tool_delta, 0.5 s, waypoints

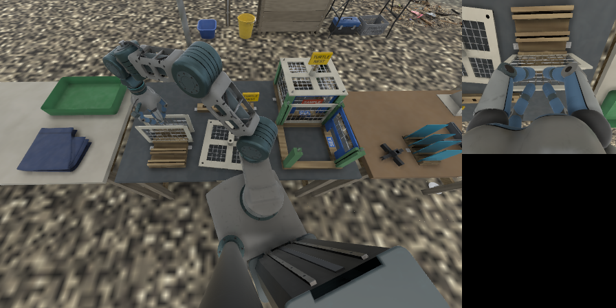R -338 565 462, 0 100 -1, -70 1 71, 28, tips 0 -23 157, 24 0 158, 0 24 158, -24 0 157. Base. Camera 1534, 0 90 44, 100 0 0

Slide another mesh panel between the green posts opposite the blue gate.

R509510534500500497501t500500500i500500500m500500500r500500500 B500500500
